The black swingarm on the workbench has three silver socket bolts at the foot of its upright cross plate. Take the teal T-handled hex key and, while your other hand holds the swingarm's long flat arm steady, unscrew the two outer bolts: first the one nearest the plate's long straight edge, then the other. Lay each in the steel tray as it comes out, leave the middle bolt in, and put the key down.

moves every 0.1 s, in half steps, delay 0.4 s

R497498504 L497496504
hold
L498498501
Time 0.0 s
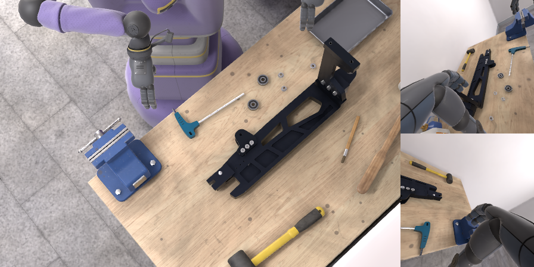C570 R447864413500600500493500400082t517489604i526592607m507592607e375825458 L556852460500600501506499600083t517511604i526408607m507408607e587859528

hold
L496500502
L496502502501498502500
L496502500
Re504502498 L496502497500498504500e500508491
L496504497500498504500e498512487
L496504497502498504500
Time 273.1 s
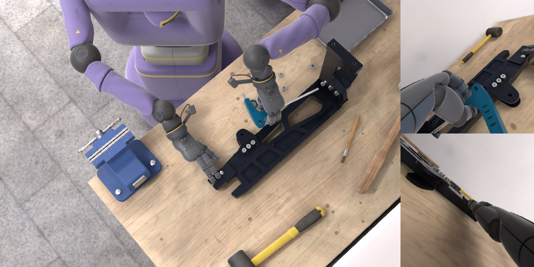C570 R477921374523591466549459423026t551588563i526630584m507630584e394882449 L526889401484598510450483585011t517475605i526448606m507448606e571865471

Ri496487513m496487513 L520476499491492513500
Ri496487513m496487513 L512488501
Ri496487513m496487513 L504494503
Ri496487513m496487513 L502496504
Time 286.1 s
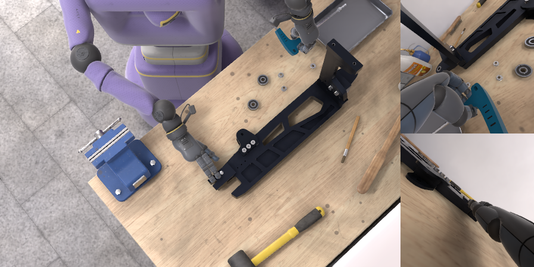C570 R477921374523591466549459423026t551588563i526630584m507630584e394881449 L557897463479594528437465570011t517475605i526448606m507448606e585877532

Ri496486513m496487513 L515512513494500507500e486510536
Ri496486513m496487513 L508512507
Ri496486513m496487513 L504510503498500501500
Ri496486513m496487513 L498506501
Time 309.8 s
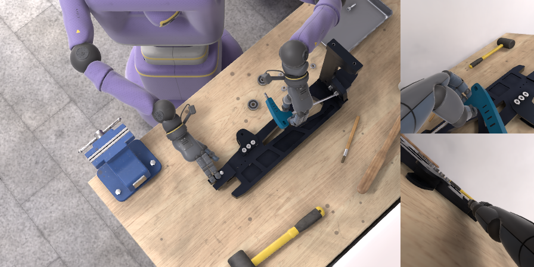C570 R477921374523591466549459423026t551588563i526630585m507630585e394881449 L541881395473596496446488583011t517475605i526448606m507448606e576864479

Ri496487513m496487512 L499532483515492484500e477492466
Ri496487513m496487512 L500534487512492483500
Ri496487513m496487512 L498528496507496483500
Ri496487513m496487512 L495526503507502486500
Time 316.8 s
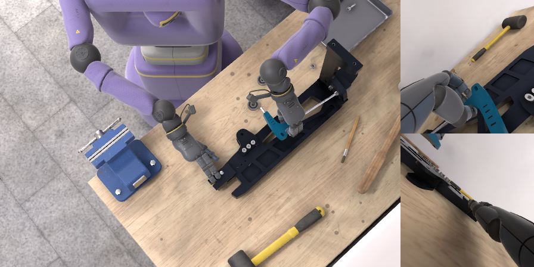C570 R477921374523591466549459423026t551588563i526630585m507630585e394881449 L540893392505599489438511578011t517475605i526448606m507448606e572867472

Ri496487513m496487512 L500494500438486463500
Ri496487513m496487513 L498494501450488469500
Ri496487513m496487513 L496496502465490477500
Ri496486513m496487513 L496500502485494487500
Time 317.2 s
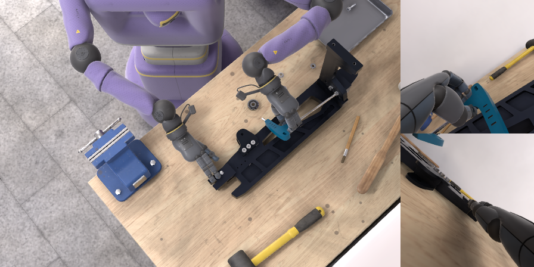C570 R477921374523591466549459423026t551588563i526630584m507630584e394881449 L541892391530582451440556557011t517475605i526448606m507448606e574871474

Ri496486513m496487513 L495506498505498496500
Ri496486513m496487513 L494504496512500501500
Ri496487513m496487513 L491500495
Ri496487513m496487513 L489496496
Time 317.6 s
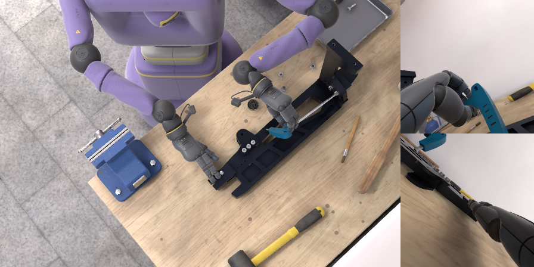C570 R477921374523591466549459423026t551588563i526630585m507630585e394881449 L541891390547560435448578535011t517475605i526448606m507448606e571875471

Ri496486513m496487513 L492494497499502503500
Ri496487513m496487512 L490494498511506510500
Ri496487513m496488512 L487496500529512519500
Ri496487513m496487512 L484496503548518530500
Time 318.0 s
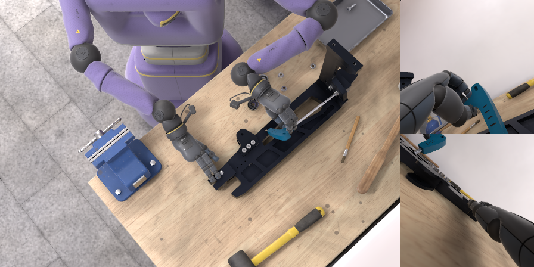C570 R477921374523591466549459423026t551588563i526630585m507630585e394881449 L540892389546563438448576538011t517475605i526448606m507448606e570875470

Ri496487512m496487512 L486496507560522538500
Ri496487512m496488512 L487494510567524543500
Ri496487512m496487512 L488492512570526544500
Ri496487512m496487512 L491490513564526542500
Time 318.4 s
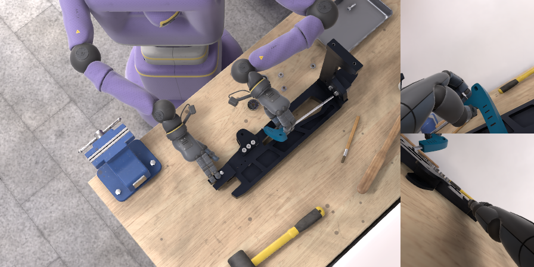C570 R477921374523591466549459423026t551588563i526630585m507630585e394881449 L537892389532580449442559556011t517475605i526448606m507448606e571873471

Ri496487512m496487512 L494488512548520535500
Ri496487513m496488512 L504484509528510526500
Ri496486513m496487513 L516474506506500522500
Ri496487513m496487513 L525466501492494521500
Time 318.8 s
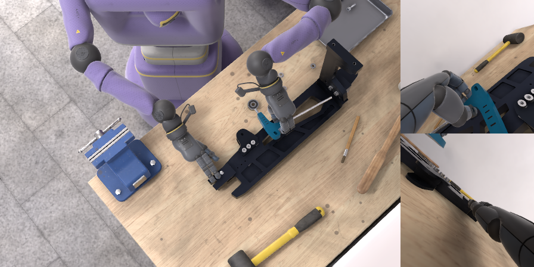C570 R477921374523591466549459423026t551588563i526630585m507630585e394881449 L534891393498600492445506583011t517475605i526448606m507448606e572868472

Ri496486513m496487513 L527466501489492519500
Ri496487513m496487513 L522472500492492515500
Ri496486513m496487513 L512484501495496509500
Ri496486513m496487513 L504492503
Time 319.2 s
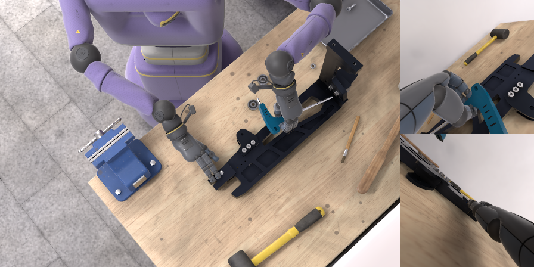C570 R477921374523591466549459423026t551588563i526630584m507630584e394881449 L537886394480598501448488585011t517475605i526448606m507448606e574866474

Ri496486513m496487513 L502496504
Ri496486513m496487513 L503496505
Ri496486513m496487513 L501492506
Ri496486513m496487513 L499490507
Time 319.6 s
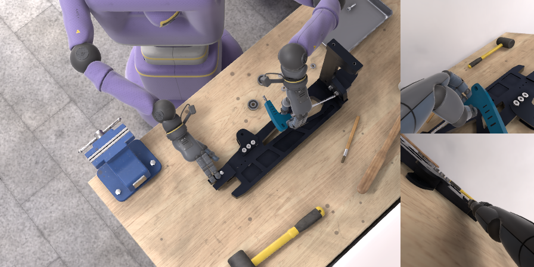C570 R477921374523591466549459423026t551588563i526630584m507630584e394881449 L540883394472596496446488584011t517475605i526448606m507448606e575866477

Ri496486513m496487513 L498488505
Ri496486513m496487513
Ri496486513m496487513 L497498499501498497500
Ri496486513m496487513 L496506495504496494500
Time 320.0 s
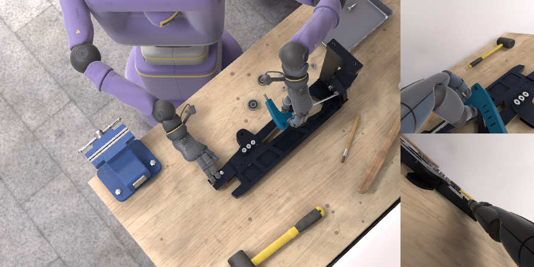C570 R477921374523591466549459423026t551588563i526630584m507630584e394881449 L541882395473596496446488584011t517475605i526448606m507448606e576866478

Ri496486513m496487513 L495518489510494489500e484492475
Ri496486513m496487513 L498526486513492485500t505463481m500515493
Ri496486513m496487513 L499530485512490483500
Ri496486513m496487513 L500532487512492483500
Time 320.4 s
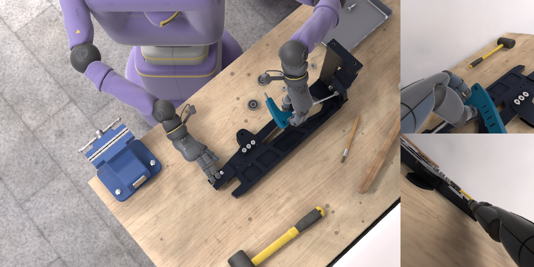C570 R477921374523591466549459423026t551588563i526630584m507630584e394881449 L540882394475597498445488582011t516475605i526448606m507448606e575866477

Ri496486513m496487513 L496532495510498484500
Ri496486513m496487513 L493526503507502486500
Ri496486513m496487513
Ri496486513m496487513 L500502504501502497500
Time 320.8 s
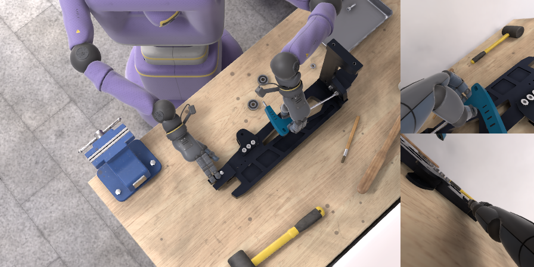C570 R477921374523591466549459423026t551588563i526630584m507630584e394881449 L541889391487599506439488578011t517475605i526448606m507448606e571865471

Ri496486513m496486513
Ri496486513m496486513
Ri496486513m496486513 L499500503496498497500
Ri496486513m496487512 L497506504486500489500
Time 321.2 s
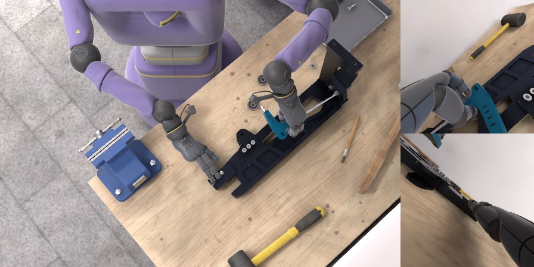C570 R477921374523591466549459423026t551588563i526630584m507630584e394881449 L540892392492599507440489579011t517475605i526448606m507448606e570866470

Ri496486513m496487512 L496508506473498480500
Ri496487512m496487512 L498500505456494472500
Ri496487512m496487512 L500492504442488466500
Ri496487512m496487512 L501488502433486461500
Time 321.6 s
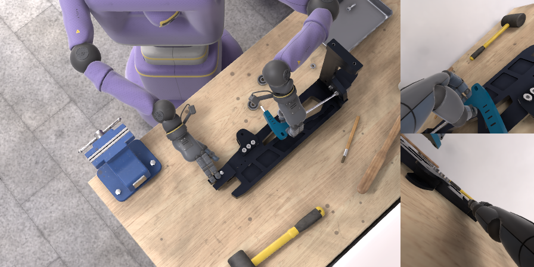C570 R477921374523591466549459423026t551588563i526629585m507629585e394881449 L540893392497600500439498579011t517475605i526448606m507448606e571867470

Ri496487513m496487512 L501490502430484460500
Ri496486513m496487512 L500492500435484462500e493524490
Ri496486513m496487513 L500494500444486467500e487520482
Ri496486513m496487513 L498494501458490473500
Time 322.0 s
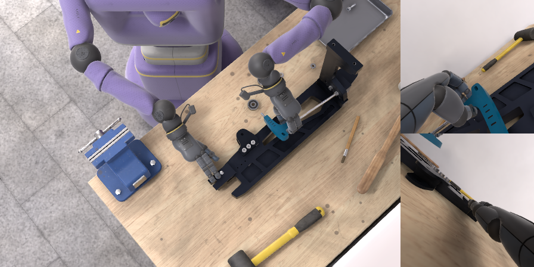C570 R477921374523591466549459423026t551588563i526629585m507629585e394881449 L541892391520592465438539568011t517475605i526448606m507448606e574870474

Ri496486513m496487513 L496498502476494483500
Ri496486513m496487513 L496502500497496493500
Ri496486513m496487513 L494506496511498499500
Ri496486513m495487513 L491502495
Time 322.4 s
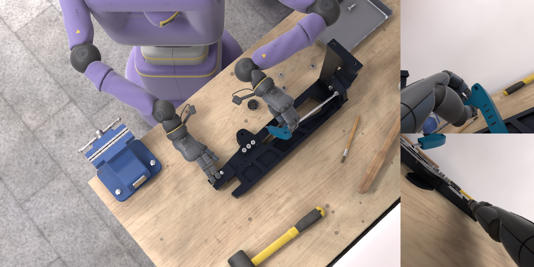C570 R477921374523591466549459423026t551588563i526630584m507630584e394881449 L541891390544563436446575538011t517475605i526448606m507448606e572875472

Ri496486513m495487513 L488498494
Ri496486513m495487513 L491494495501502502500
Ri496486513m495487513 L492492497505504506500
Ri496486513m495487513 L489494501521508517500
